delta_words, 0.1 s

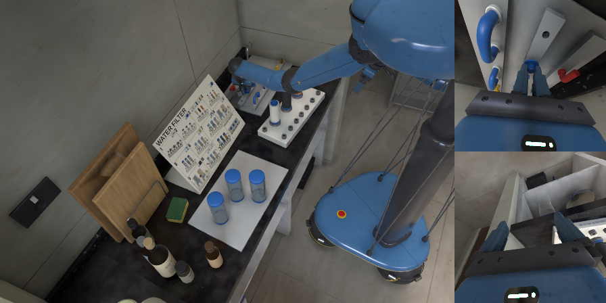R 460 1120 1193, -23 95 18, -62 0 -79, 94. L -61 1165 1288, 13 92 37, -95 1 32, 15. Base. Camera 1988, -11 79 61, 99 13 0

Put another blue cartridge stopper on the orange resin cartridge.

R up 1 L up 2 ccw 5 close 15 B500500500
